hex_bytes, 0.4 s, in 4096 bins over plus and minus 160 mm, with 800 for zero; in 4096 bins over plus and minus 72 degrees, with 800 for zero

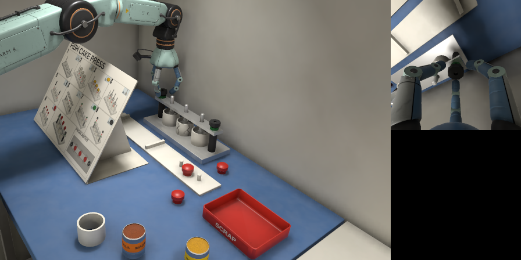R -71 472 1164, -1 100 -1, 36 1 93, 46, tips 0 -31 146, 27 16 147, -27 15 146. Base. Camera 595, 4 47 88, 100 -9 0

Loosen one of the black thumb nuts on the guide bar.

8008008007FF807D5FACE800800800800800800800800800800800800
